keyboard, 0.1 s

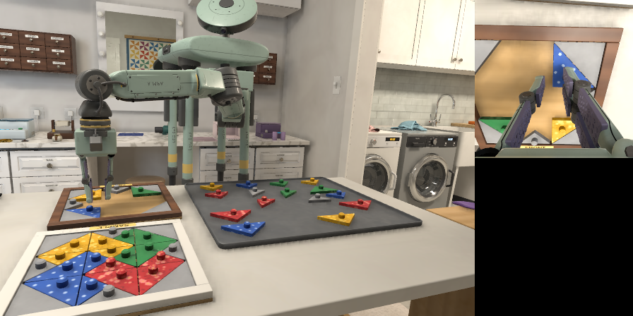R -317 232 709, 0 100 0, -92 0 -39, 26. Base. Camera 293, 1 19 98, 100 -4 0

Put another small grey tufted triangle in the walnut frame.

> d22 r4 w7 e2
